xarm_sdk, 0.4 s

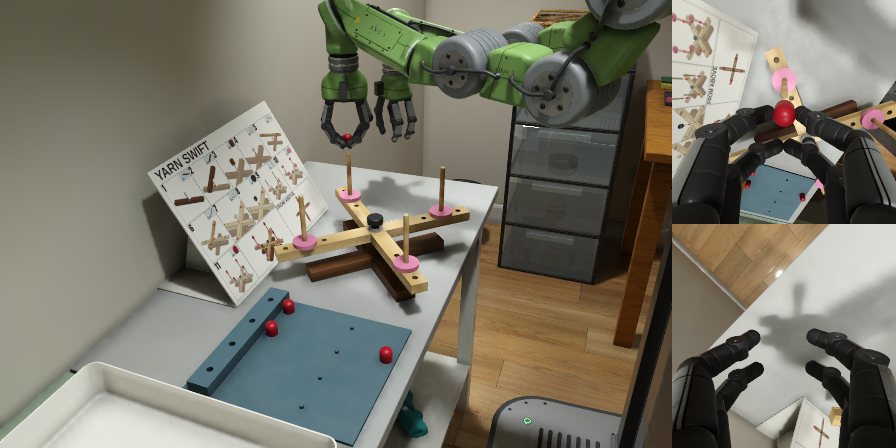R 557 -333 145, 0 0 -100, -72 70 0, 45, tips 19 -30 147, 18 30 147, -18 30 146, -18 -30 146. L 577 -53 230, 0 0 -100, -96 -29 0, 17, tips 19 16 146, 18 -17 146, -18 -7 143, -18 7 144. Base. Camera 143 1050 703, 34 -80 -49, -93 -36 -5
right.set_servo_cartesian([556.6, -333.3, 144.8, 179.9, 0.0, -134.1])
right.set_gripper_position(300)
right.move_thumb(18.7, -30.4, 146.8)
right.move_index(18.4, 30.2, 146.6)
right.move_middle(-18.4, 30.4, 146.4)
right.move_ring(-18.4, -30.2, 146.0)
left.set_servo_cartesian([577.4, -52.7, 229.5, -179.8, 0.2, -72.9])
left.set_gripper_position(116)
left.move_thumb(18.6, 16.4, 146.4)
left.move_index(18.4, -16.7, 146.5)
left.move_middle(-18.4, -7.4, 143.5)
left.move_ring(-18.4, 7.1, 143.5)
base.move(0.0, 0.0, 0.0)

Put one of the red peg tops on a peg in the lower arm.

right.set_servo_cartesian([556.6, -333.5, 144.7, 179.8, 0.0, -134.1])
right.set_gripper_position(302)
right.move_index(18.4, 30.3, 146.7)
right.move_middle(-18.4, 30.3, 146.5)
right.move_ring(-18.4, -30.9, 146.2)
left.set_servo_cartesian([579.6, -60.1, 220.2, -179.7, 0.0, -72.8])
left.set_gripper_position(17)
left.move_thumb(18.6, 8.6, 143.6)
left.move_index(18.4, -6.0, 143.0)
left.move_middle(-18.4, -6.2, 143.1)
left.move_ring(-18.4, 5.9, 143.1)
base.move(0.2, 0.0, 0.0)
